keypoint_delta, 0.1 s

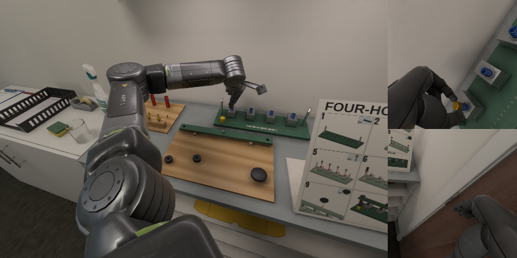R 449 181 -259, 0 100 0, 88 0 47, 96, tips 15 -12 123, 21 106 124, 4 106 125, -13 107 122, -28 104 102. L 135 411 618, -19 97 16, -56 2 -83, 8, tips 16 -31 124, 16 -61 126, 7 -45 63, -10 -43 56, -22 -42 51. Base. Head 62 39. Camera 493, -5 66 75, 100 7 0

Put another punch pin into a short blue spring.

R500500500 L499485499495500494505500508t500506500i499492500m500500502r500501502l500502504 B500500500 E499500
